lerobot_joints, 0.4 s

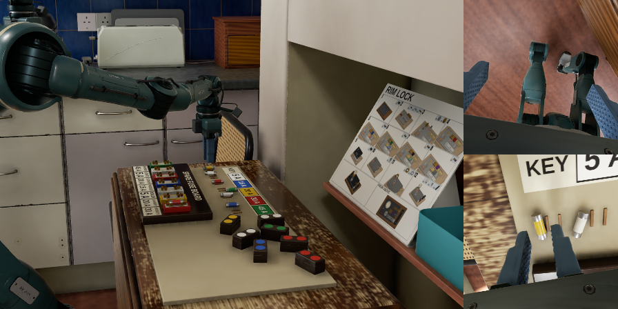R joints 70 15 -59 37 58 -88 52, 631 -218 800, 0 0 -100, -57 -82 0, 24. L joints 121 50 -89 126 -59 98 -102, 311 167 1076, 0 0 -100, 0 -100 0, 110. Torso joints 346. Base. Camera -701 -1288 1294, 77 57 -27, 60 -80 1
{"right_j1.pos": 69.8, "right_j2.pos": 14.6, "right_j3.pos": -59.2, "right_j4.pos": 36.9, "right_j5.pos": 58.3, "right_j6.pos": -88.3, "right_j7.pos": 52.2, "right_grip.pos": 22, "left_j1.pos": 121.0, "left_j2.pos": 50.0, "left_j3.pos": -88.9, "left_j4.pos": 125.9, "left_j5.pos": -59.1, "left_j6.pos": 97.9, "left_j7.pos": -101.6, "left_grip.pos": 100, "t1.pos": 346.2, "forward.pos": 0.0, "left.pos": 0.0, "turn_left.pos": 0.0}

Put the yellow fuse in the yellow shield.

{"right_j1.pos": 69.1, "right_j2.pos": 13.0, "right_j3.pos": -59.4, "right_j4.pos": 33.2, "right_j5.pos": 57.8, "right_j6.pos": -85.8, "right_j7.pos": 49.3, "right_grip.pos": 22, "left_j1.pos": 121.0, "left_j2.pos": 50.0, "left_j3.pos": -88.9, "left_j4.pos": 125.9, "left_j5.pos": -59.1, "left_j6.pos": 97.9, "left_j7.pos": -101.6, "left_grip.pos": 100, "t1.pos": 346.2, "forward.pos": 0.1, "left.pos": 0.0, "turn_left.pos": 0.0}
